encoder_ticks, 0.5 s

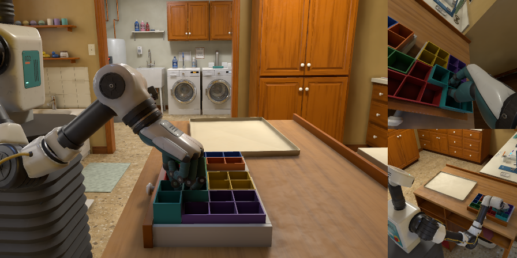R joints 38 24 96 18 -91 8, 584 -388 64, 2 -2 -100, 99 -15 2, 0, tips 15 40 124, 25 49 125, 9 53 125, -9 40 62, -20 38 55. Torso joints 289. Base. Camera 643 -903 314, -7 97 -25, 100 7 -1
2482,2325,3140,2250,1007,2144,0,15,40,124,25,49,125,9,53,125,-9,40,62,-20,38,55,289,0,0,2048

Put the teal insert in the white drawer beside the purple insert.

2463,2316,3141,2232,1030,2140,0,19,72,109,19,35,118,5,39,116,-10,41,62,-20,39,55,289,0,0,2048
